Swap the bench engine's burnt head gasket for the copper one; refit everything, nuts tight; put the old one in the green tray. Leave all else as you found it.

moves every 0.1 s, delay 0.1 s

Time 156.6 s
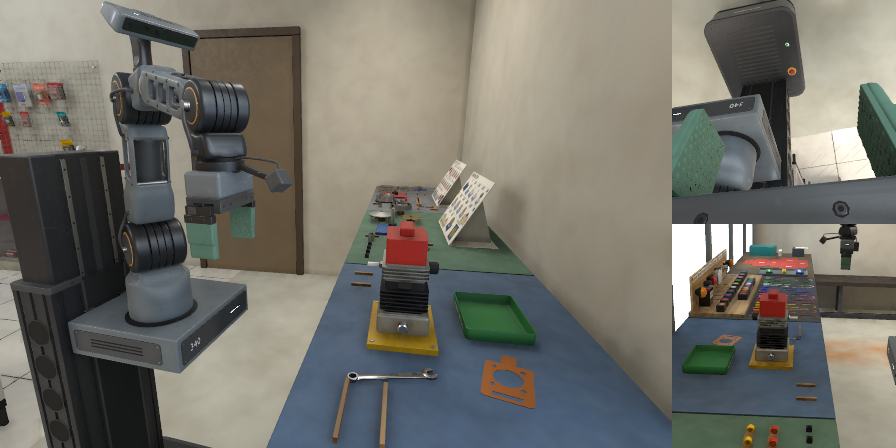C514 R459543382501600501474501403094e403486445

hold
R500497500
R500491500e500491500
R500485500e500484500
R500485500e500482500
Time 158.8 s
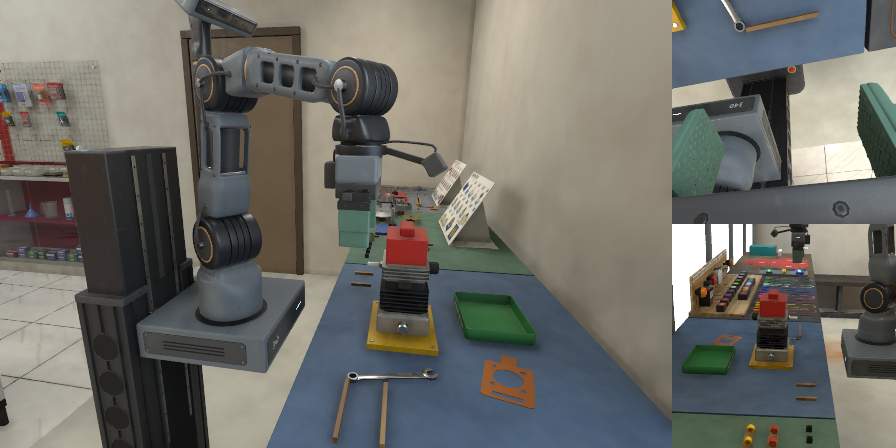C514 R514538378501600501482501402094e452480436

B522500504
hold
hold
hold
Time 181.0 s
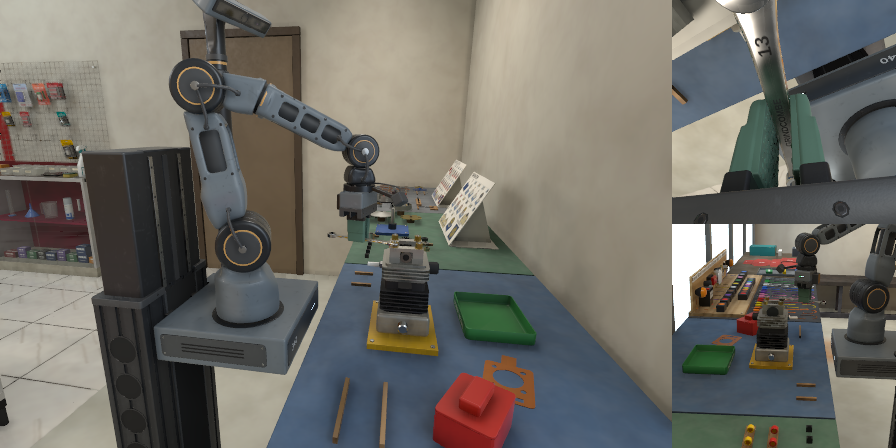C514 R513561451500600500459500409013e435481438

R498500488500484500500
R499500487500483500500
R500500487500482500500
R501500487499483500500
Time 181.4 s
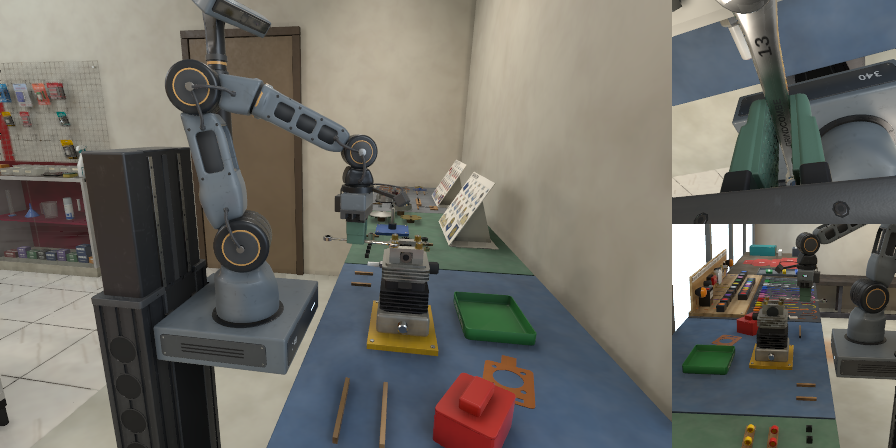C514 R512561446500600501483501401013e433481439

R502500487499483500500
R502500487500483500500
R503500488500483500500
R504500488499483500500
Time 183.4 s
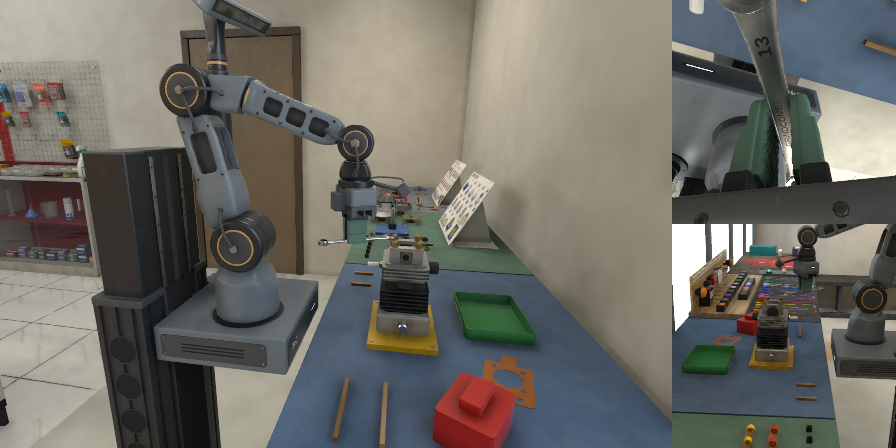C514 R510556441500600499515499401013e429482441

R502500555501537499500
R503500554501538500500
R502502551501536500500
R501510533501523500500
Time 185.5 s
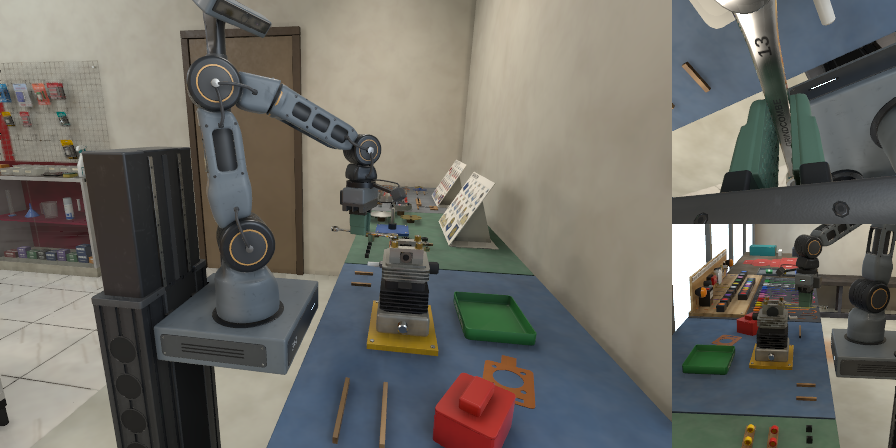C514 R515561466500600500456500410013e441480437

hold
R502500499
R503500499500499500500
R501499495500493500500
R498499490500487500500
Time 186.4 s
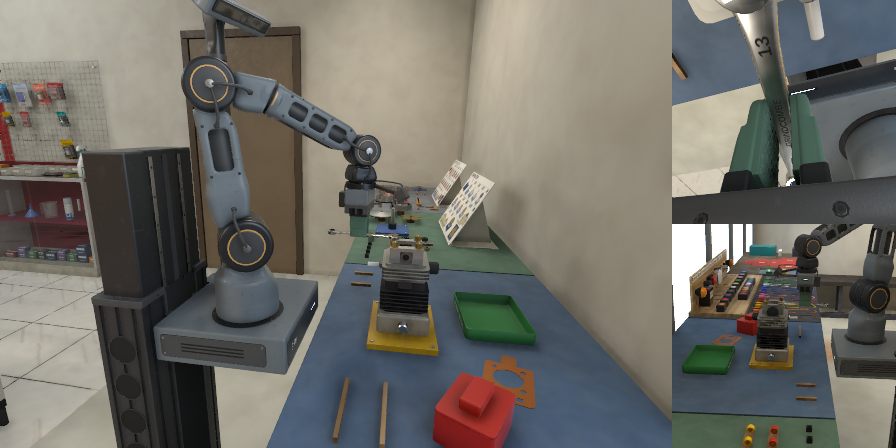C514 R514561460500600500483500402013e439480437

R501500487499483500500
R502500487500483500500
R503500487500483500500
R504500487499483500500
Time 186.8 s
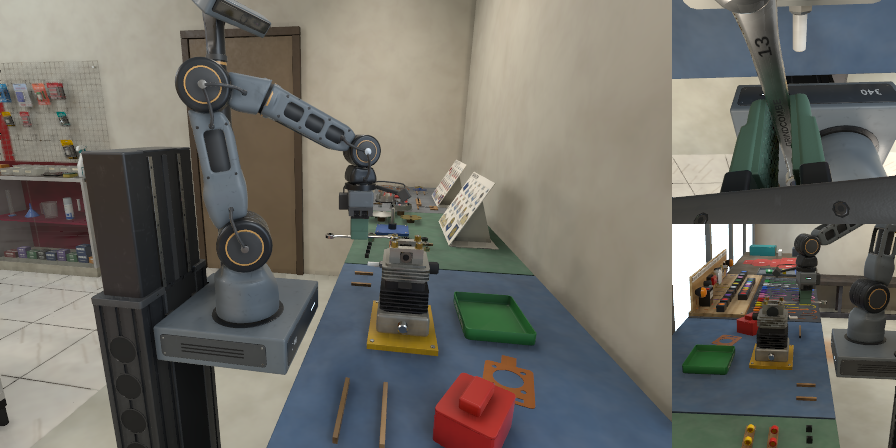C514 R514561455500600501505501400013e437480438

R505500488499484500500
R506500488500484500500
R506500488500484499500
R507500489500485499500
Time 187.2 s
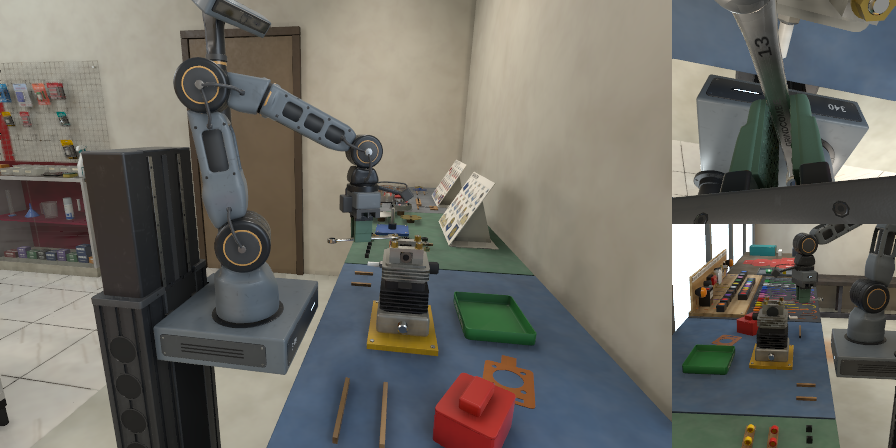C514 R515561449500600501533501405013e437480439

R505500493499491500500
R504500498499497500500
hold
hold
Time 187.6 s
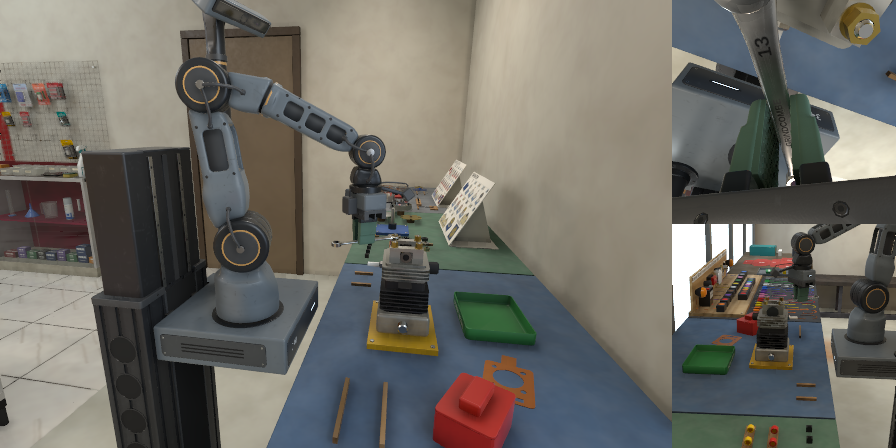C514 R516561448500600500541500409013e438480439

R501500502500503500500
R498500502500505499500
R493500498
R488498493500501500500
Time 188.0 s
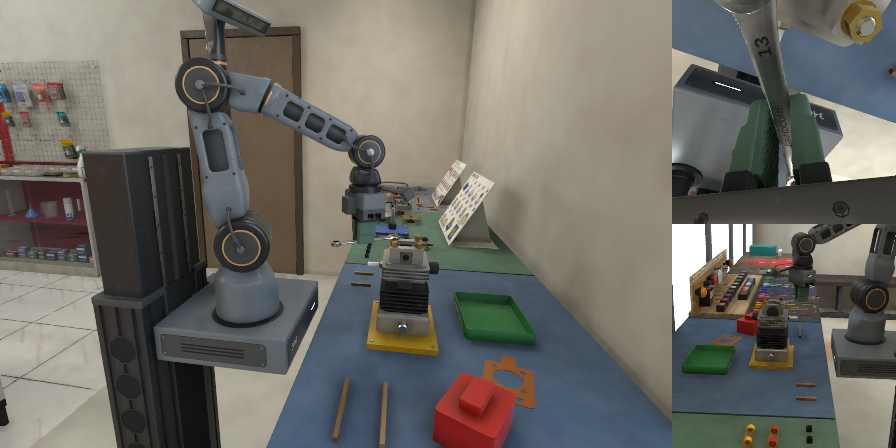C514 R515561448501600500537500407013e436481439

R491490493
R498483495
R509486486500496500500
R517495473500492500500
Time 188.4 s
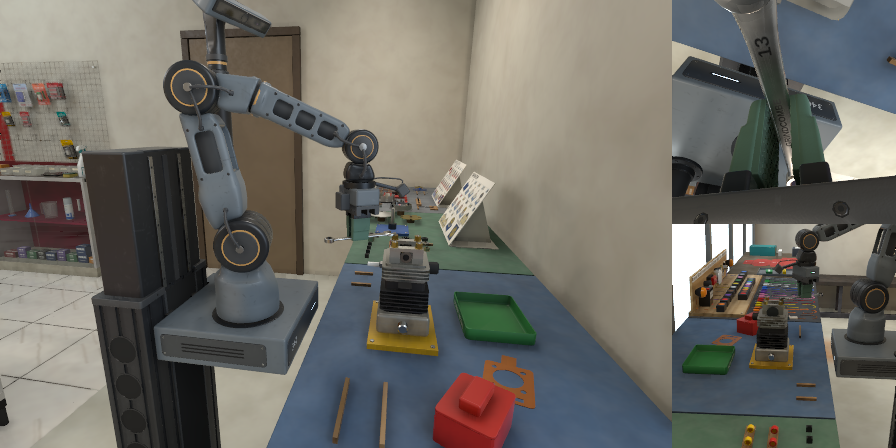C514 R513557445500600500537500407013e433481440

R521500466500490501500
R521500465500489500500
R521500465499489500500
R520502468499490500500
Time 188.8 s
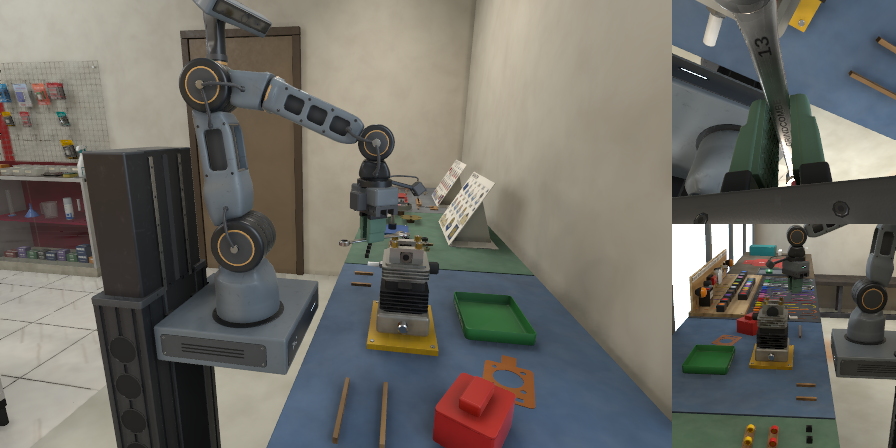C514 R523556429500600500553500415013e443479442

R513510480
R505517493
R501513500
hold
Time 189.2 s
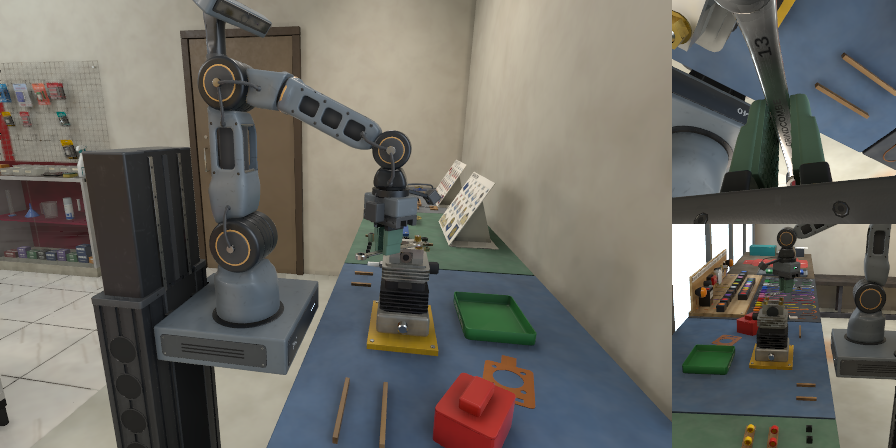C514 R526561424500600500556500417013e449479441

R500500500500499500500
hold
hold
R500500502
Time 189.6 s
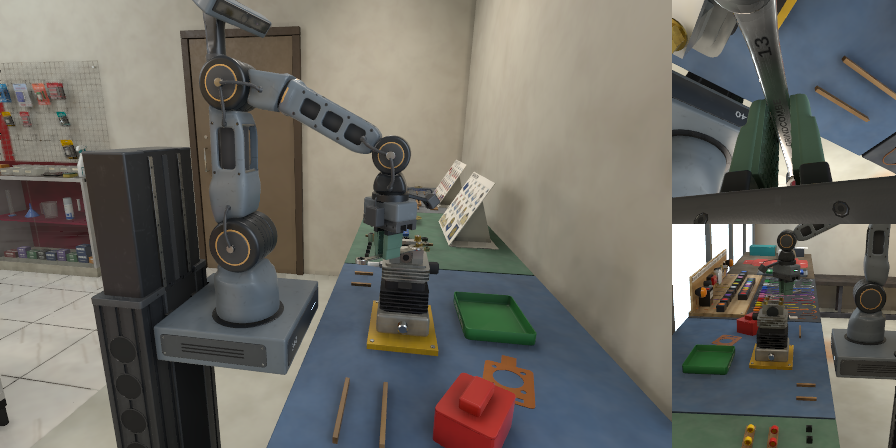C514 R526561424500600500557500418013e449479441

R501499504
R503499504500498500500
R504500502
R502500504500501500500
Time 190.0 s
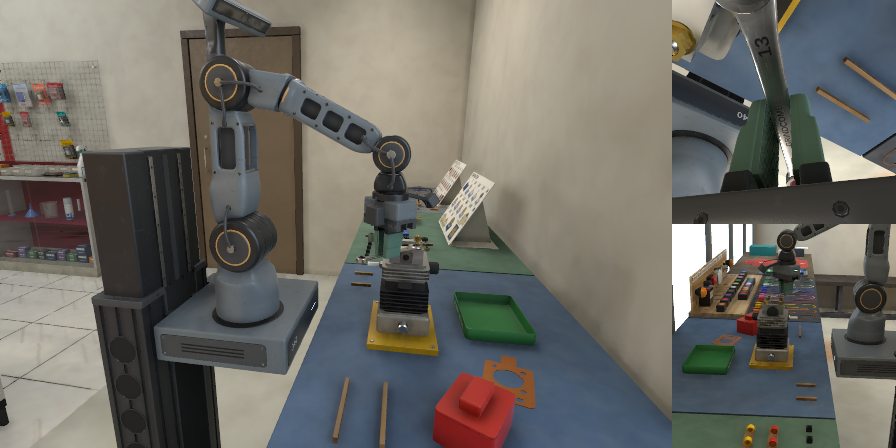C514 R527561425500600500558500419013e450479441

R500499506500505499500
R501499505500503499500
R503500502501499500500
R503500501501497500500
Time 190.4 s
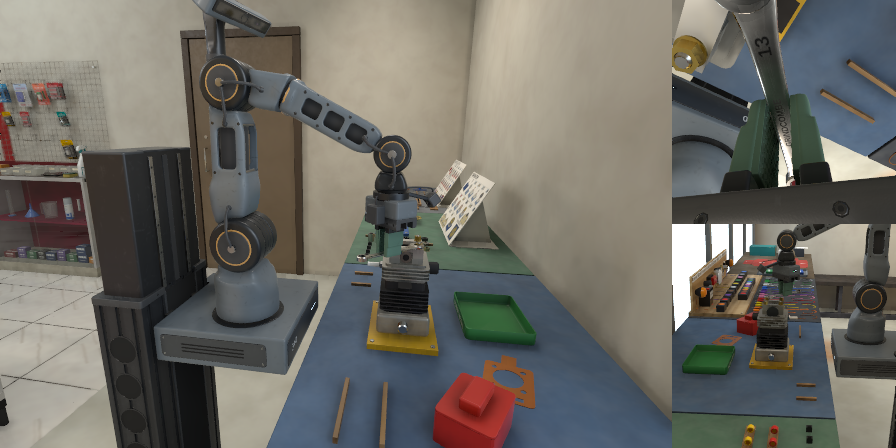C514 R528561427500600500556500417013e450479441

R501500500
hold
hold
R501499501
R503499502500499500500
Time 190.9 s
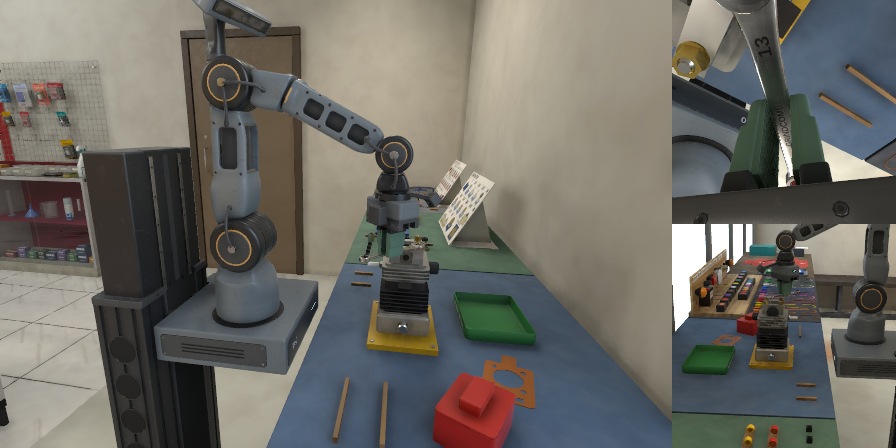C514 R528561427501600500557500418013e450479441

R505500498500493500500
R507500493500487501500
R509500492500484501500
R510500492499483500500
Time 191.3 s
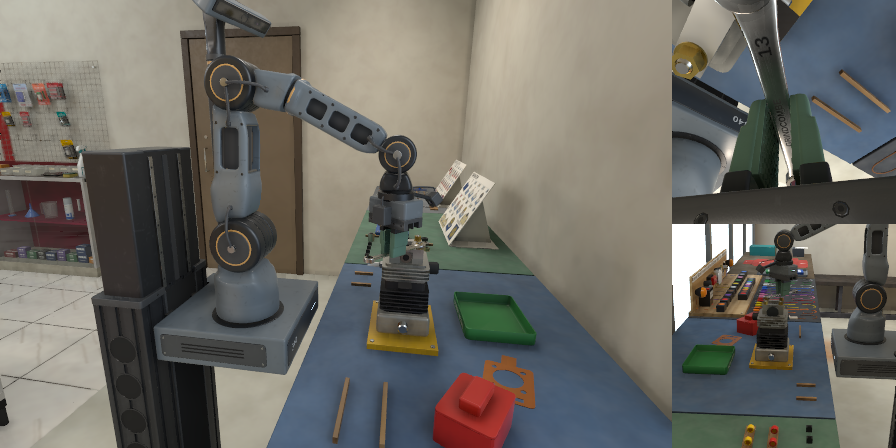C514 R531561425500600501569500428013e453479440

R511500492499483500500
R511500493499483500500
R512500494500483500500
R512500495500483500500
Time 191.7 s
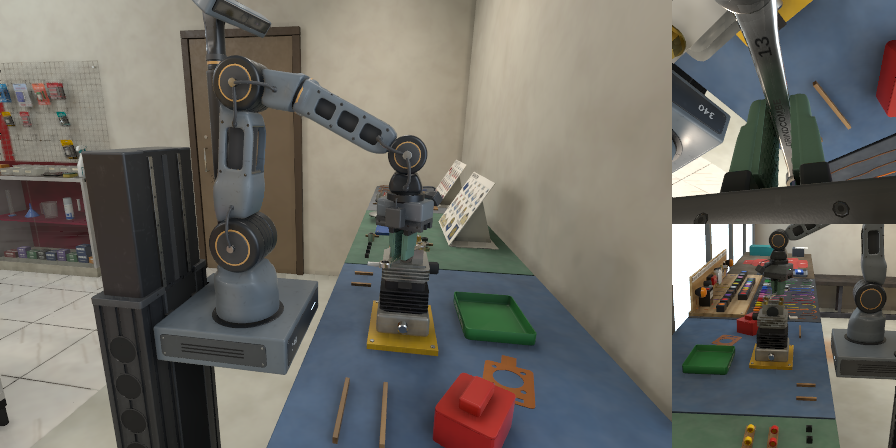C514 R534561422500600500583500445013e458479439

R512500495500483500500
R512500496500484500500
R513500497499484500500
R513500498499484500500
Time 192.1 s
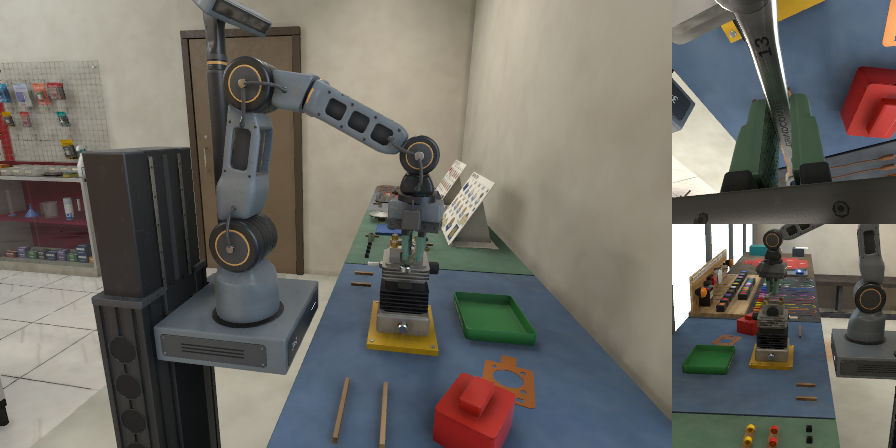C514 R540561420500600500596500470013e463480438

R513500499500484500500
R512500499500485500500
R508500500500491499500
R504500501500497499500
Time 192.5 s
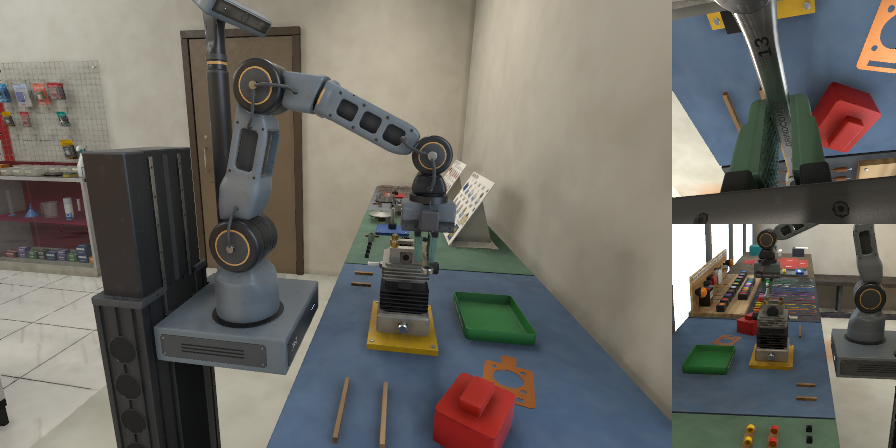C514 R544561419500600500600500490013e467481437

hold
R501500501
hold
R499500501500503500500
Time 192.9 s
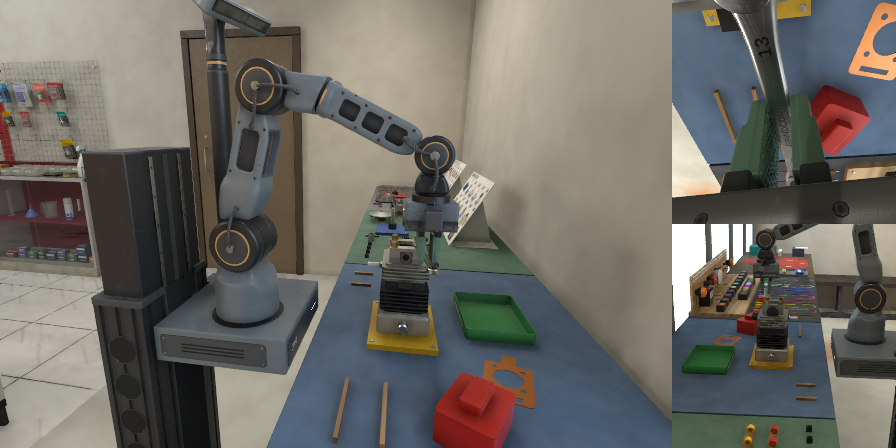C514 R544561419500600500600500492013e467481437

R497500499500505500500
R498500492
R501498486
R502490489
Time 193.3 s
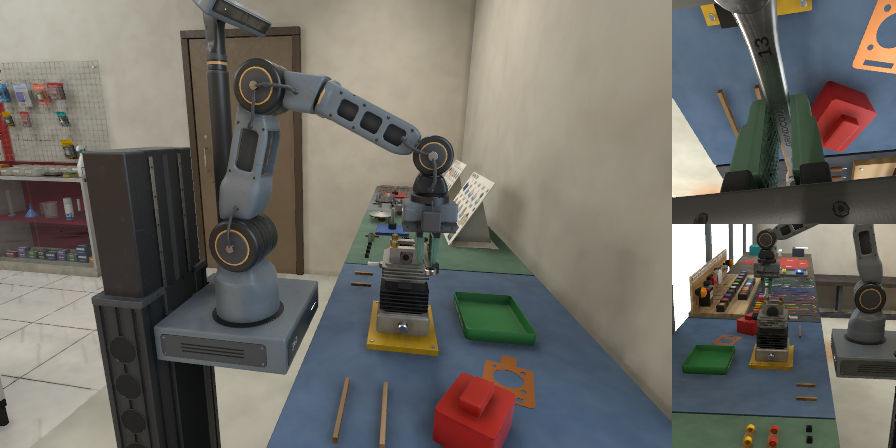C514 R544561416500600500599500487013e467481437

R498485495500502500500
R485501493499513500500
R474522486500525500500
R470535482500531500500
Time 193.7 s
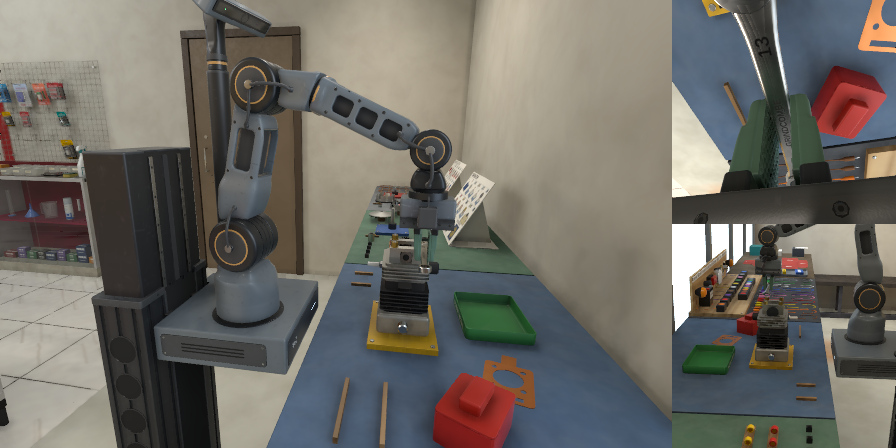C514 R537564411500600500593500464013e464480437

R472537484500531500500
R476539487500531500500
R480541489500531500500
R485544492500531500500
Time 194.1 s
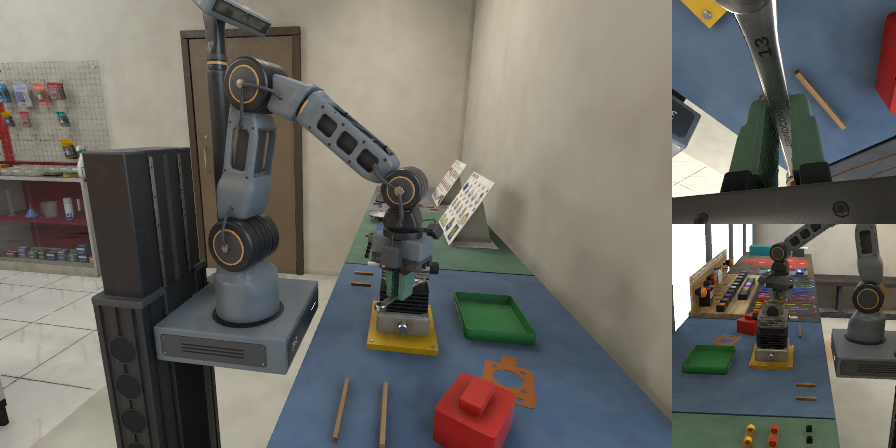C514 R527581406500600500567500425013e464480435

R490546494500531500500
R495549497500532500500
R499550499500531500500
R501548500499529500500
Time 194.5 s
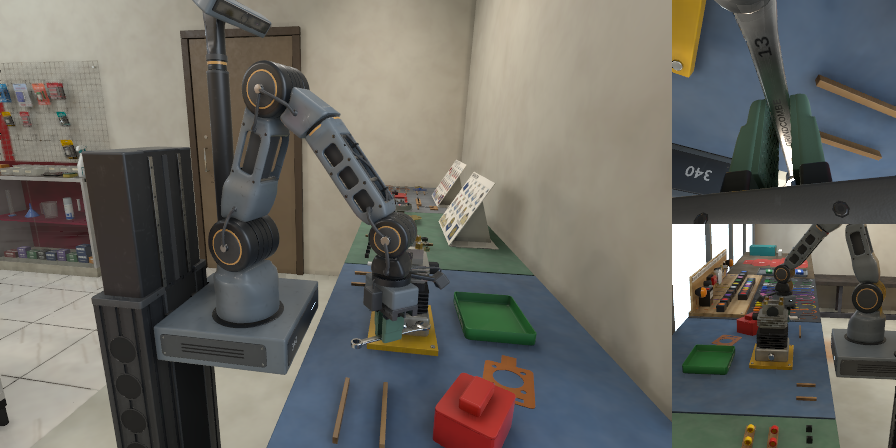C514 R525602405500600500526500404013e476484428

R500543500500525500500
R500531500500515499500
R500519500500505499511
R500508501
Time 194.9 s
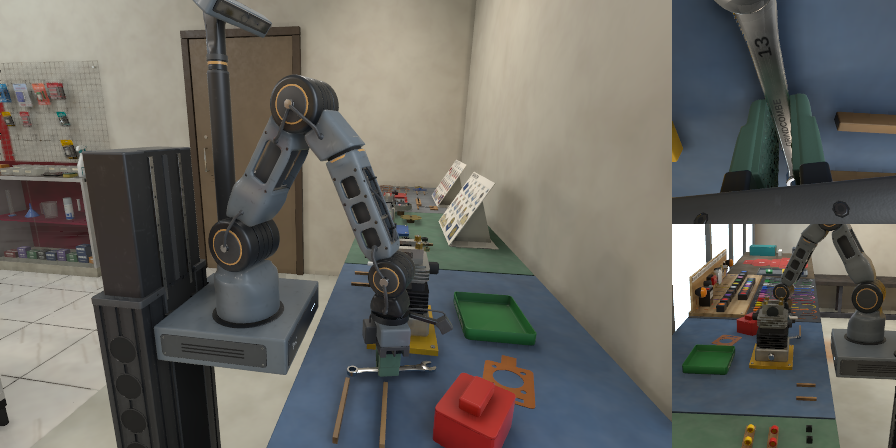C514 R525614405500600500508500400013e487490423

R500502500500500500500
R500500500
hold
hold
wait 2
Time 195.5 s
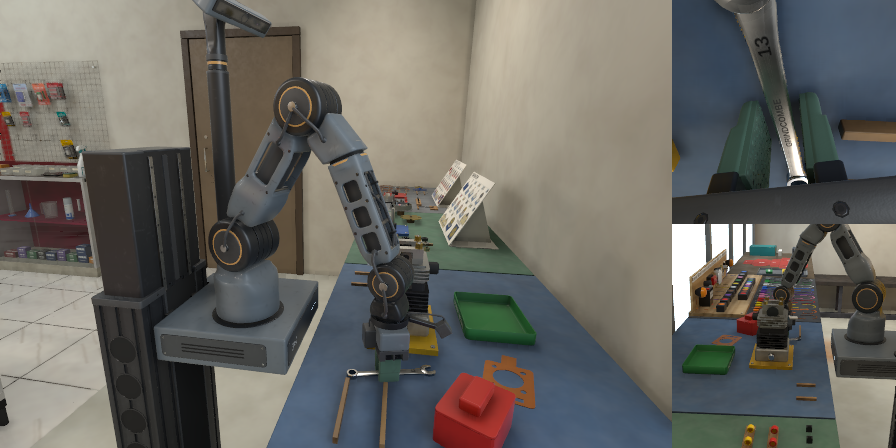C514 R525614405500600500508500400024e488490423

R500490500
R500478500500501500500
R500464502500508500500
R501454505500516500500
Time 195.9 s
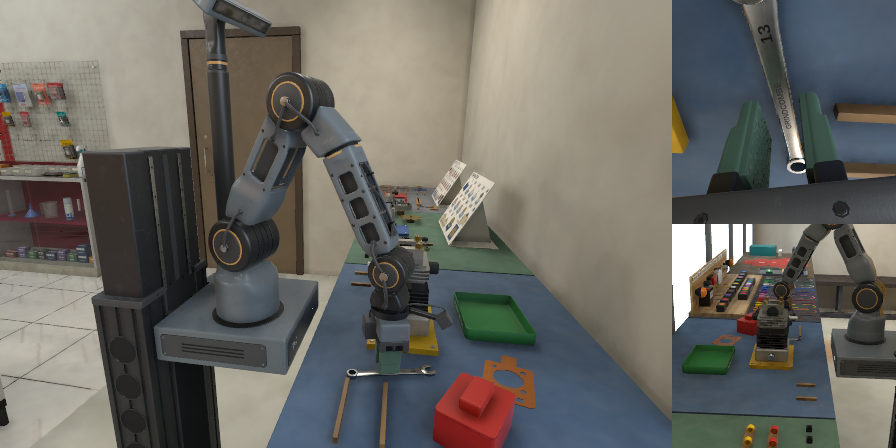C514 R525606405500600500503500400024e481486426

R502450510500523500500
R503452515500529500503
R504455520500536500500
R504458523500541500500
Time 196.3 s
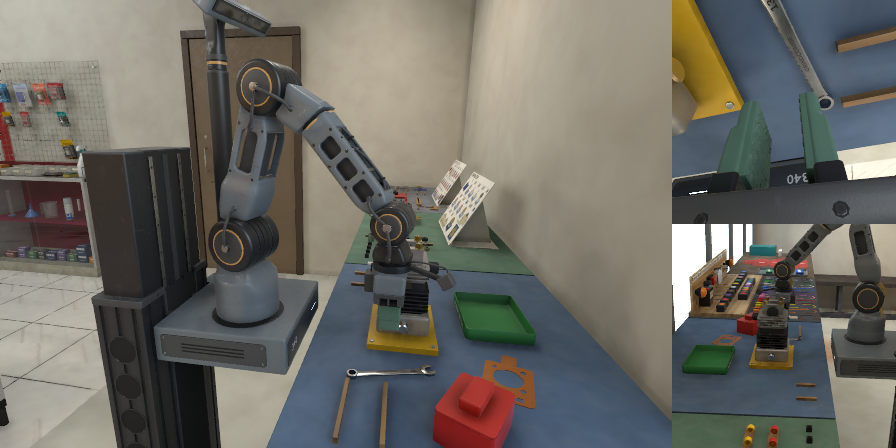C514 R527583412501600500455500411026e466481435

R505460526500545500500
R506461529500548500500
R507462531500550500500
R507463532501551500500
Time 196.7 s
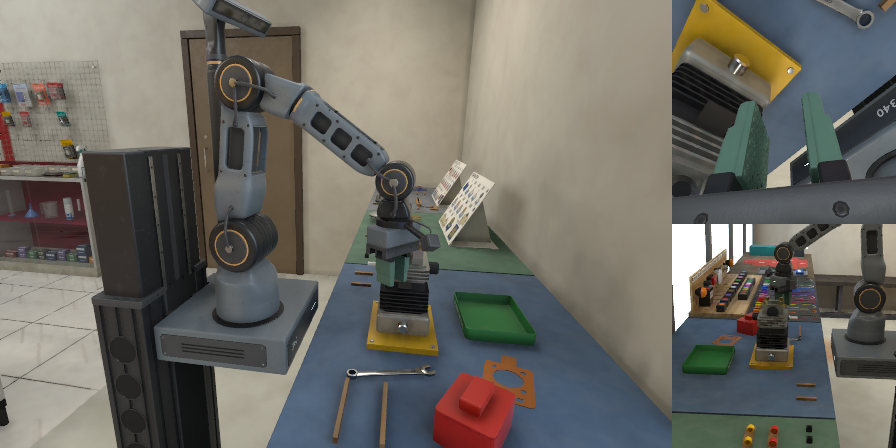C514 R529569423500600499412500452027e455479440

R507464531501552500500
R506466530500552500503
R506471529500552499500
R505479527500551499500
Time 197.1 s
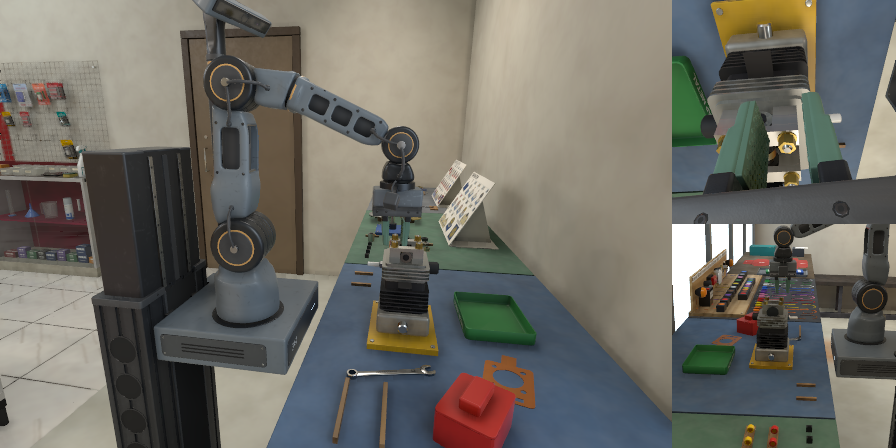C514 R532553437500600500406500535027e450479441

R505492521501551499500
R504503515501548500500
R502506508500531500500
R501503503500512500500
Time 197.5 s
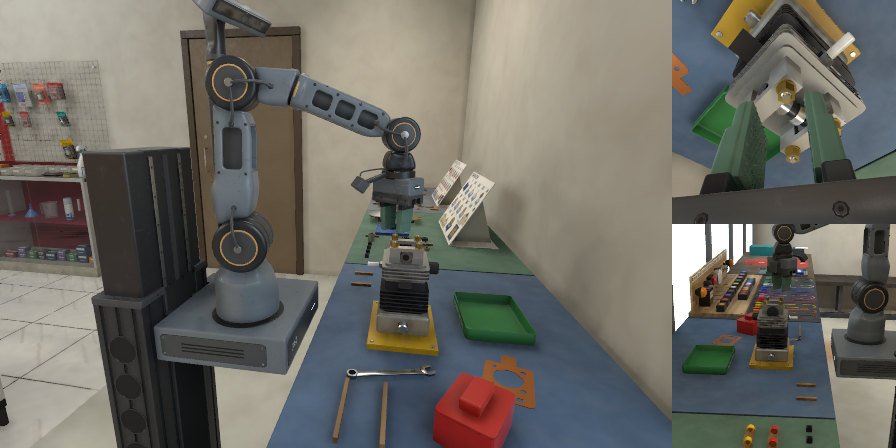C514 R533553443500600500438500578030e451479441

hold
hold
hold
hold
R499509499500500500495
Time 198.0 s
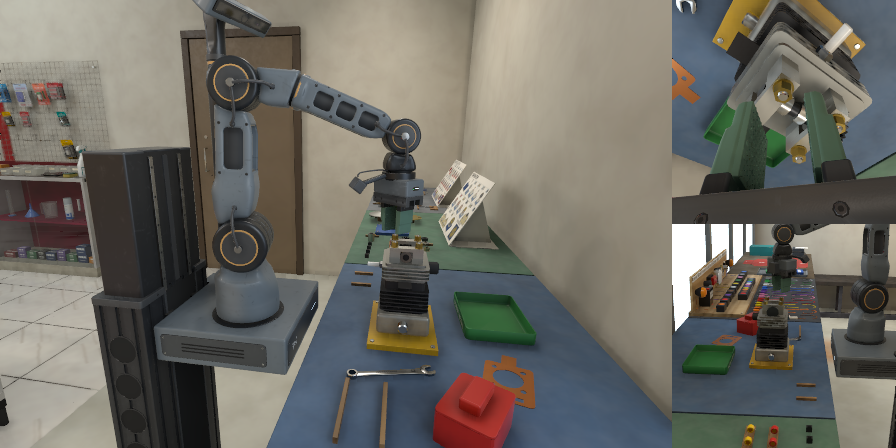C514 R533553443500600500439500579030e452479441

R499518499500501500500
R500519499
R501513500
R500506500
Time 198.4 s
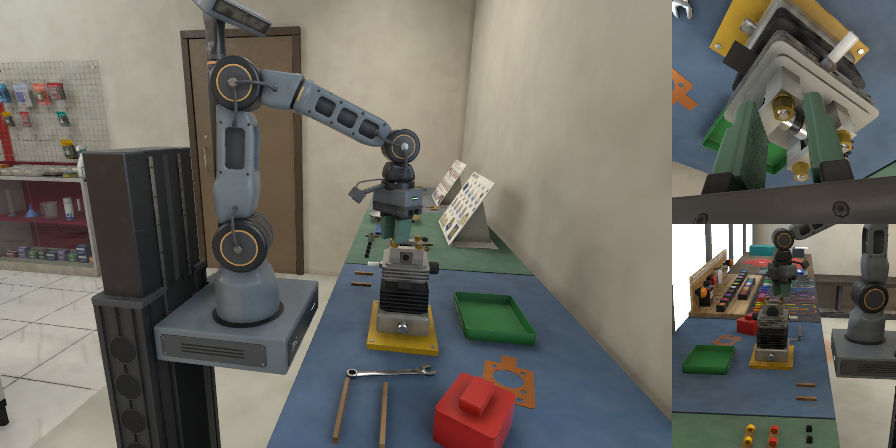C514 R533560443500600500440500580025e454479441

hold
hold
R500500500500500500475
hold
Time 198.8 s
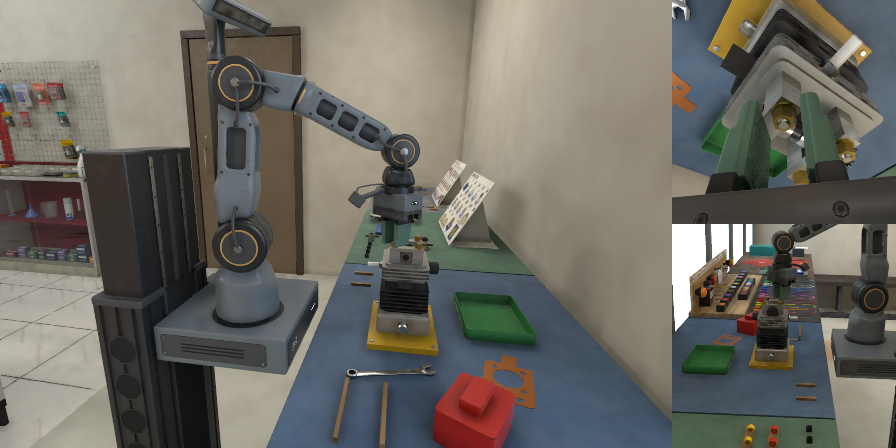C514 R533561443500600500440500580016e454479441

hold
hold
hold
hold
R500500500500477500500
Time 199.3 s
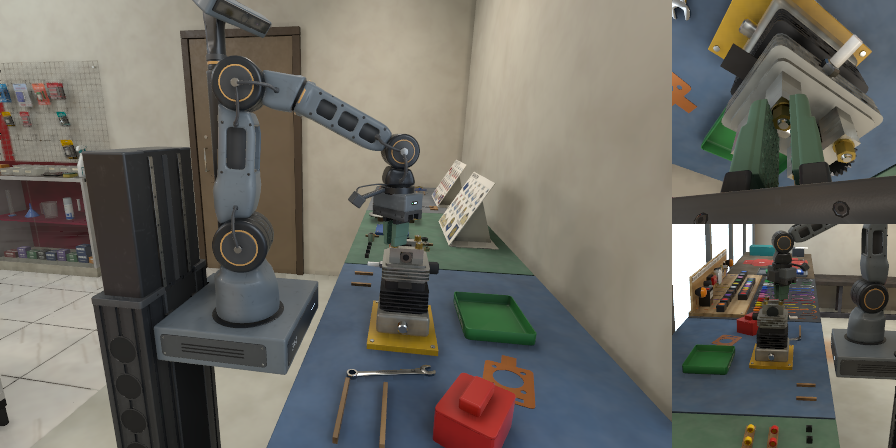C514 R533561443500600500440500580012e454479441

R500500500500454500500
R500500500500444500500
R500500500500444501500
R500500500500444501500
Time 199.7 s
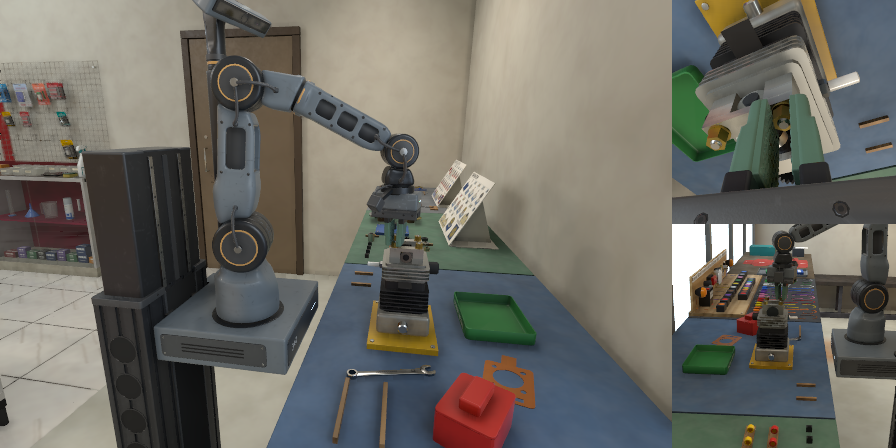C514 R533561443500600500400500508012e454479441

R500500500500443501500
R501500500500443501500
R501500500500443501500
R501500500500443500500
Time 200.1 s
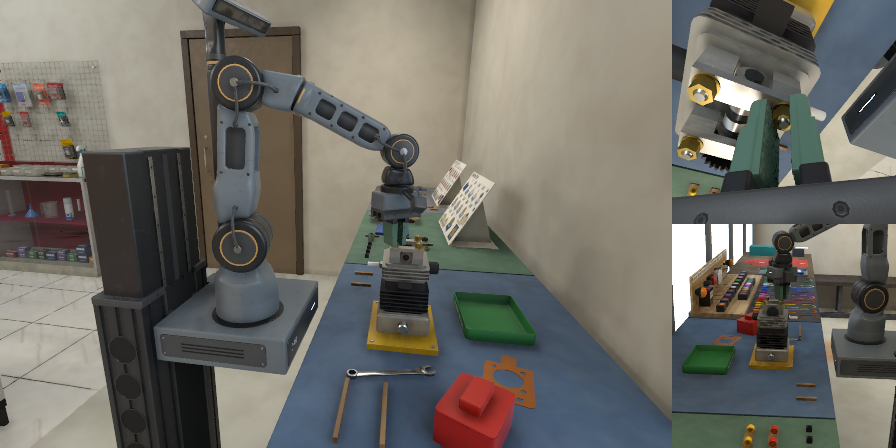C514 R532561443500600500420500439012e454479441

R501500500500443500500
R501500500500444500500
R501500500500444501500
R502500500500443501500
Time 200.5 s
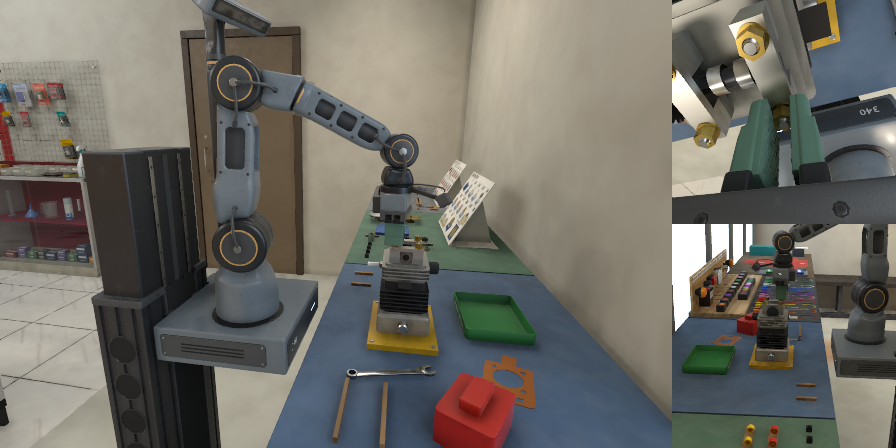C514 R532561443500600500502500400012e453479441

R502500500500443500500
R502500501500443500500
R502500501500443500500
R501500501500443500500
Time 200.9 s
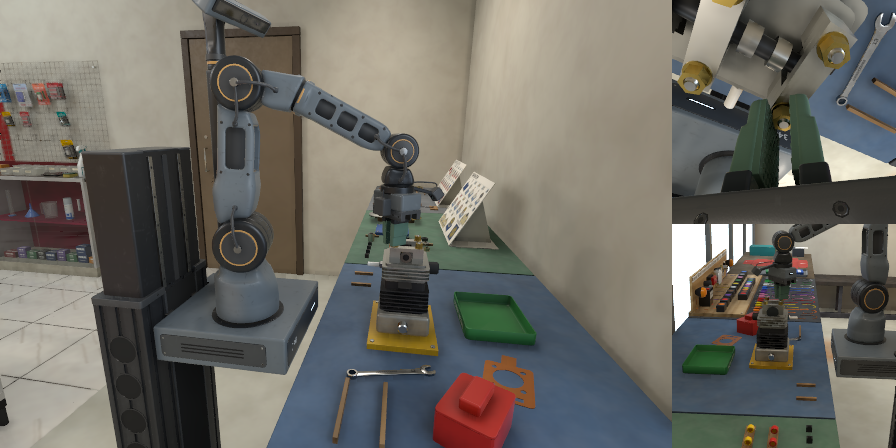C514 R532560442500600500568500427012e454479441

R501500501500444500500
R501500501500444501500
R501500501500443501500
R501500501500443501500
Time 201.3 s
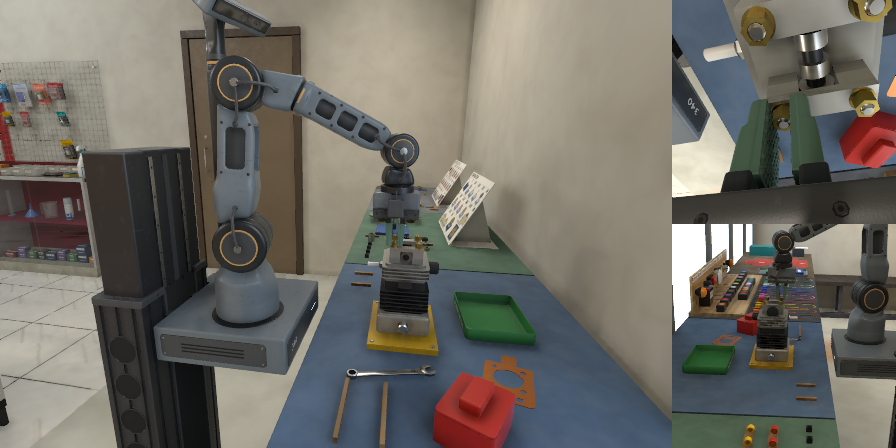C514 R533560442500600500599500512012e454479441

R501500501500443500500
R501500501500443501500
R500500501500443501500
R500500501500443501500
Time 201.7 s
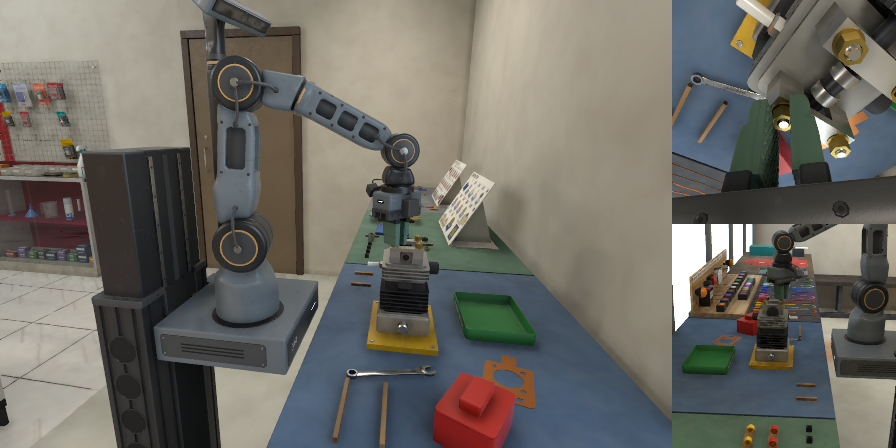C514 R533560442500600500566500575012e454479441

R500500501500447501500
R500500501500467500500
R500500501501488500500
hold
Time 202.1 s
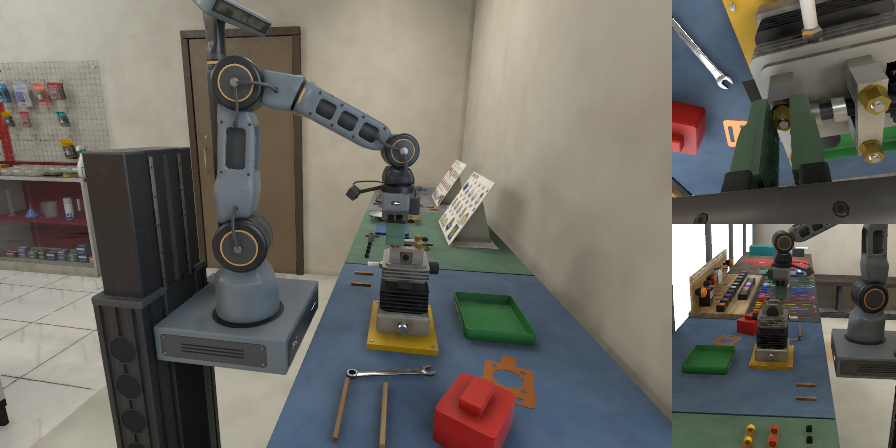C514 R533560442500600500521500598012e454479441

hold
R500500501500500500510
R500500501500500500508
hold
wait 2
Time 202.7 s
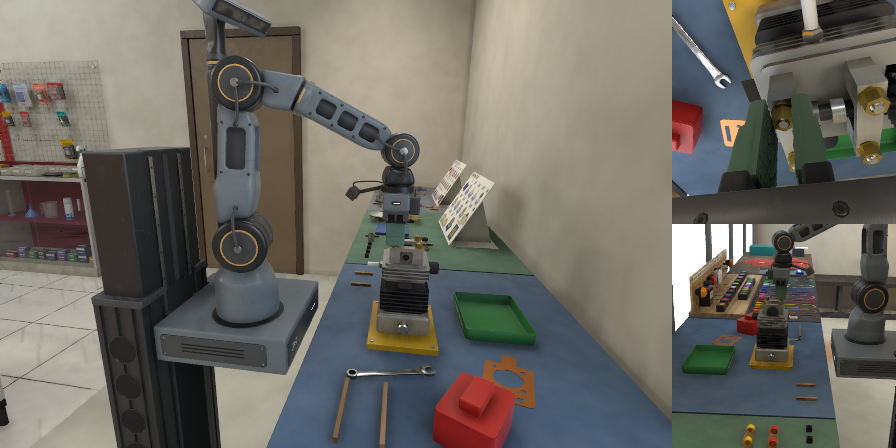C514 R533560443500600500521500598020e454479441

hold
R500500500500505500500
R500500500500525500500
R500500499500546500500
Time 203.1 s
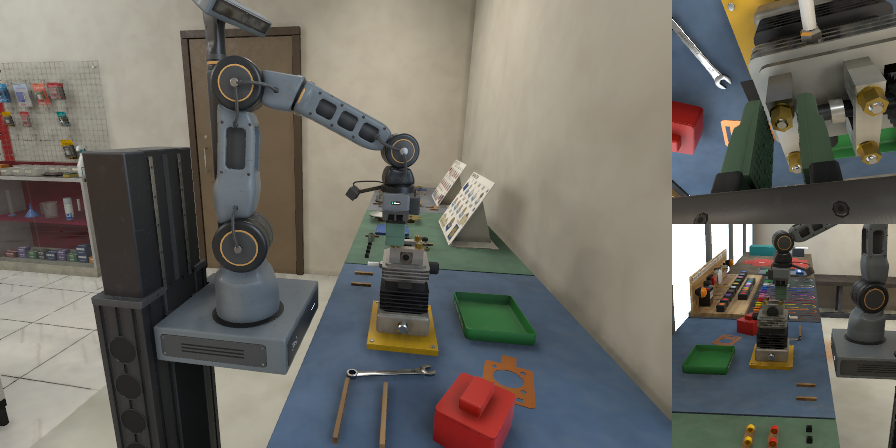C514 R533560443500600500535500594020e454479441

R500500499500557500500
R500500500500559499500
R500500500500559499500
R500500500500559499500
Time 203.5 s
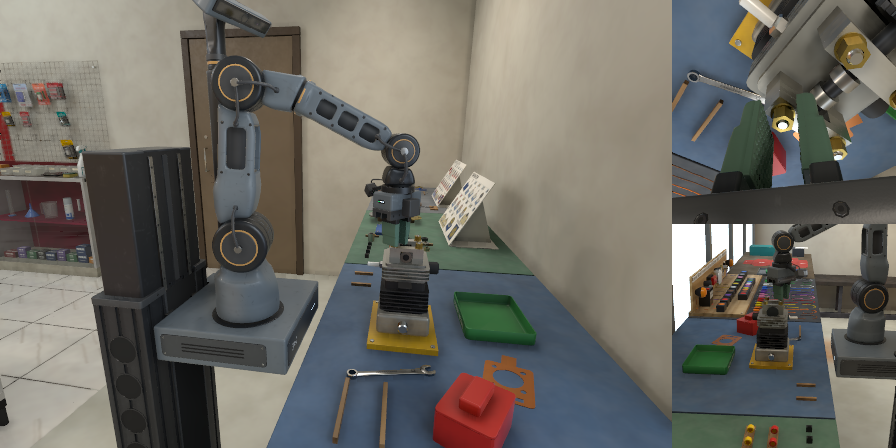C514 R533560443500600500589500545020e454479441

R500500500500559500500
R500500500500559500500
R500500500500559500500
R500500500500560499500
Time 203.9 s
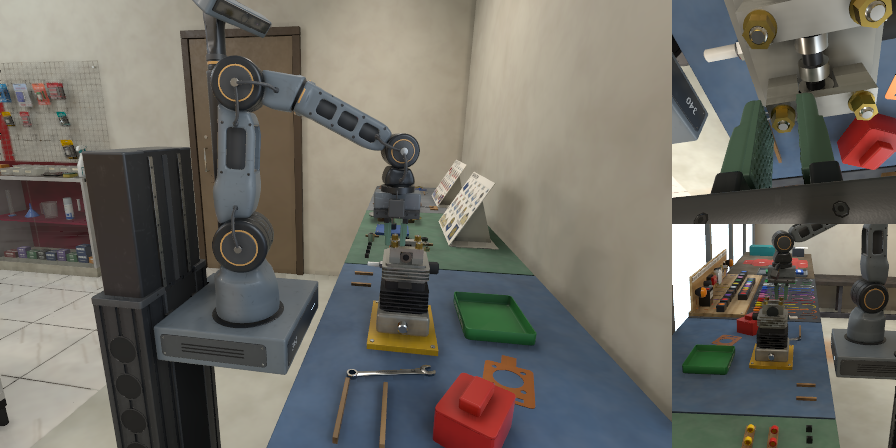C514 R533560443500600500592500461020e454479441

R500499500500560499500
R500499500500559499500
R500500500500559500500
R500500500500559500500
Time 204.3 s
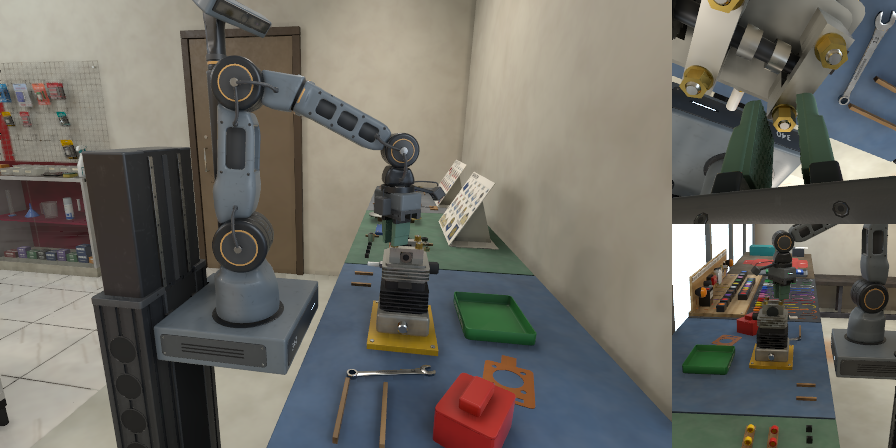C514 R533560443500600500518500402020e454479441

R500500500500559499500
R500500500500559499500
R500500500500559499500
R500500500500560499500
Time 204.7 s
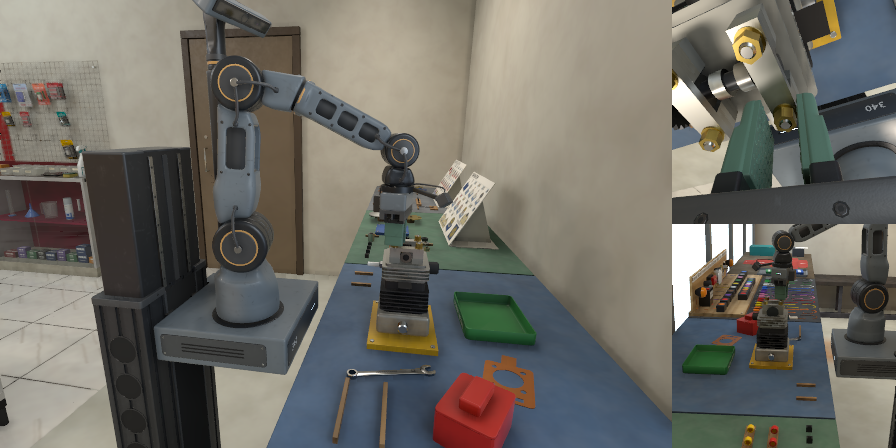C514 R533560443500600500446500416020e454479441

R500500500501560499500
R500500500501559499500
R500500500500559500500
R500500500500559500500
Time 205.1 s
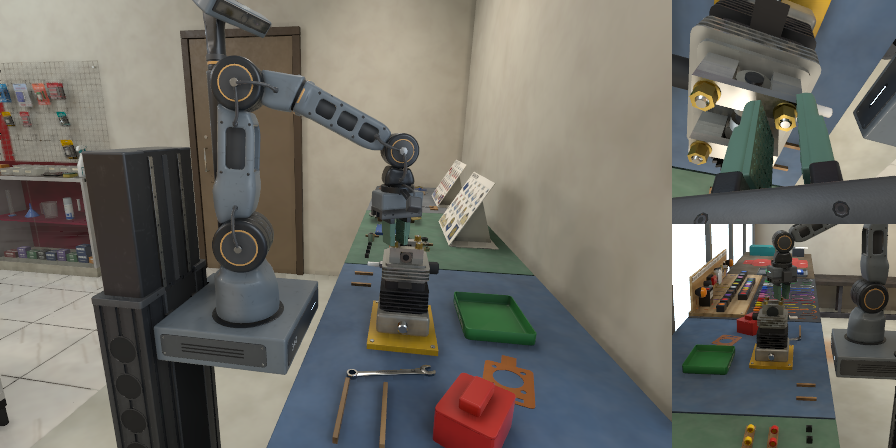C514 R533560443501600500401501488020e454479441

R500500500500559500500
R500500500500555499480
R500500500500535499500
R500500500500513500500
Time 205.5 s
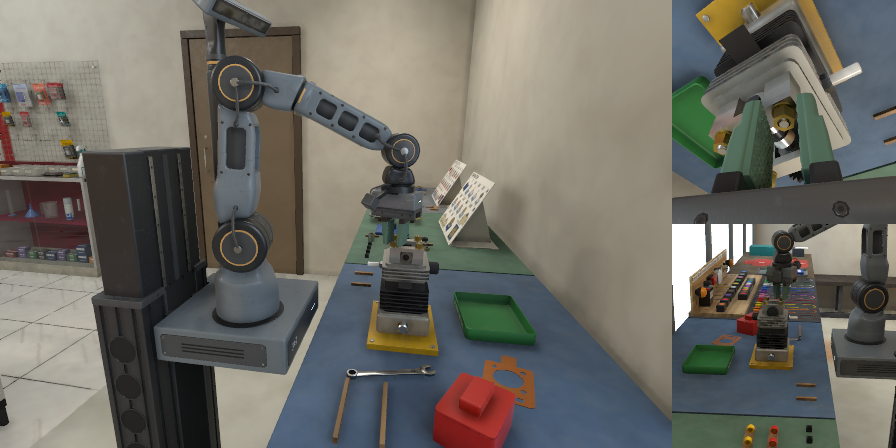C514 R533560443500600500423500563020e454479441

hold
R500500500500500500500
hold
hold
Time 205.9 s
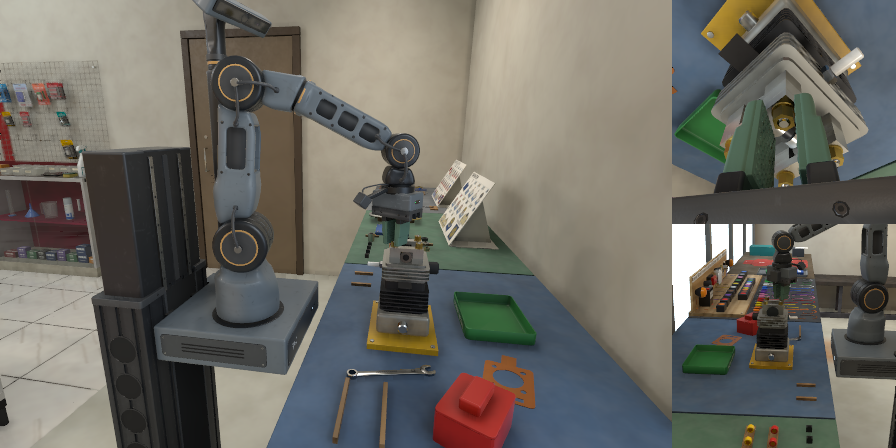C514 R533560443500600500426500567013e454479441

hold
R500500500500496500500
R500500500500476500500
R500500500500454500500
